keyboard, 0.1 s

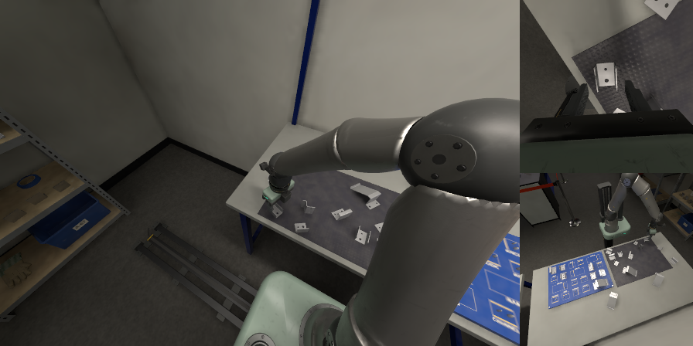R 65 595 339, 0 100 0, 76 -1 65, 58. Base. Camera 660, 0 77 64, 100 0 0

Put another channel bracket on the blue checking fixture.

> a1 f12 w1
